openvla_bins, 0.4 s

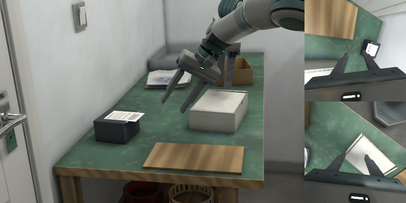R 259 -76 1468, -2 90 44, 17 43 -89, 78. L 68 7 1268, -50 77 39, -86 -43 -27, 60. Base. Camera 543, -7 -94 -32

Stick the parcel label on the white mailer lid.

111 122 146 114 207 148 155 79 128 136 117 165 193 119 128 128 128
